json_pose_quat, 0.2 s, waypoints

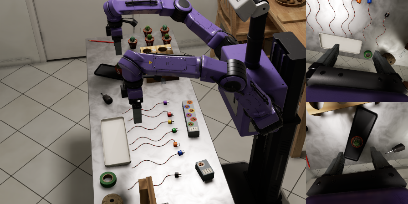R 570 -372 157, 0 -1 -100, 0 100 -1, 72. L 556 185 238, 0 0 -100, 0 100 0, 94. Base. Camera 657 1330 1244, -11 -76 -65, -99 17 -3
{"right": {"position": [0.570, -0.372, 0.157], "rotation": [0.000, 0.002, -1.000, 0.003], "gripper": 0.072}, "left": {"position": [0.556, 0.185, 0.238], "rotation": [0.000, 0.000, -1.000, 0.000], "gripper": 0.094}, "base": [0.000, 0.000, 0.000]}

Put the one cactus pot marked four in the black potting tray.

{"done": true}
